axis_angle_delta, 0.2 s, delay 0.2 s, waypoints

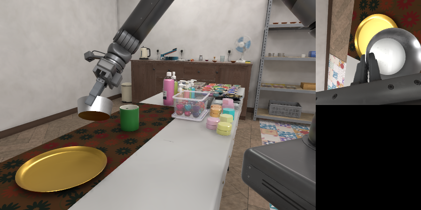R 431 519 876, -27 57 -78, 85 -24 -46, 6. Camera -191 545 1025, 90 -34 -26, -35 -93 1

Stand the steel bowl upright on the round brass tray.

position: -3.4 2.7 -2.5; rotation: -0.24 -0.82 0.52 9.6; gripper: 0.0
